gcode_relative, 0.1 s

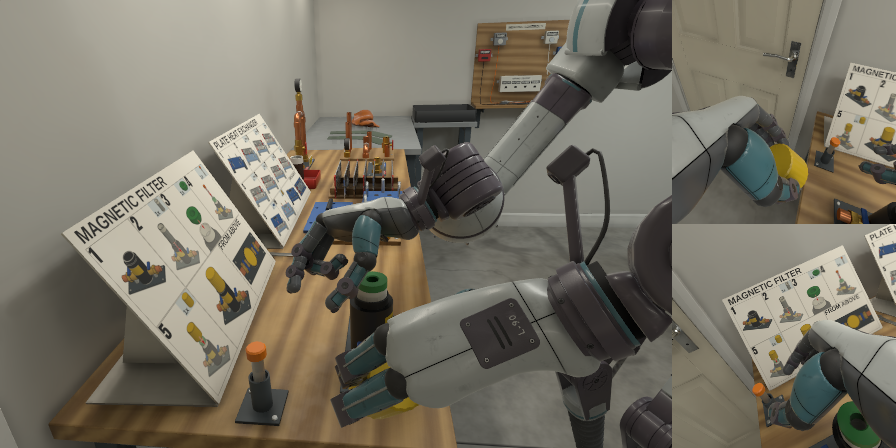R 796 64 153, 64 44 -63, 57 -82 0, 31, tips 21 23 153, 22 93 154, 9 54 93. L 772 267 178, 12 -63 -77, -98 -18 0, 50, tips 22 -23 153, 30 -92 154, 6 -94 154. Base. Camera 900 554 457, -25 -89 -39, -96 28 -3

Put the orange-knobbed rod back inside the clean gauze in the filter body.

T1 G91 G1 X19.1 Y6.9 Z-7.5 A0.4 B-0.9 C-4.6 S30.7
T2 G91 G1 X0.0 Y0.0 Z0.0 A0.0 B0.0 C0.0 S35.0
